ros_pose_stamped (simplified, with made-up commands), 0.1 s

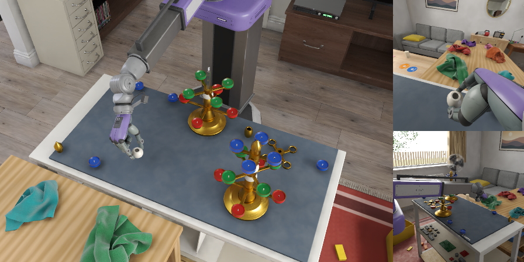R 846 171 113, -1 50 -87, 100 3 1, 15, tips 15 20 122, 15 68 123, 7 32 71, -8 28 66, -17 31 57. Base. Camera 1427 774 1163, -56 -35 -76, -53 85 0
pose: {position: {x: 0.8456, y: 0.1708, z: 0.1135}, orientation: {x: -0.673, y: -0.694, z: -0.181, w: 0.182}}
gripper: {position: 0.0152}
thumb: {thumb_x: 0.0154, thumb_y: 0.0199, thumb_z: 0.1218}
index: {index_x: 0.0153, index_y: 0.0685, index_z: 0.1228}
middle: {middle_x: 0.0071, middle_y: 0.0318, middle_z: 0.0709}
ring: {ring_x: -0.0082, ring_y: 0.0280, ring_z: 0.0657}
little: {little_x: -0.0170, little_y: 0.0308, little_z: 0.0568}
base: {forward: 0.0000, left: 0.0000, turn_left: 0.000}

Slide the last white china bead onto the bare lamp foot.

pose: {position: {x: 0.7901, y: 0.1788, z: 0.1666}, orientation: {x: -0.613, y: -0.746, z: -0.164, w: 0.201}}
gripper: {position: 0.0003}
thumb: {thumb_x: 0.0164, thumb_y: 0.0344, thumb_z: 0.1187}
index: {index_x: 0.0171, index_y: 0.0538, index_z: 0.1199}
middle: {middle_x: 0.0071, middle_y: 0.0329, middle_z: 0.0701}
ring: {ring_x: -0.0082, ring_y: 0.0290, ring_z: 0.0628}
little: {little_x: -0.0167, little_y: 0.0310, little_z: 0.0573}
base: {forward: -0.0001, left: 0.0000, turn_left: 0.000}
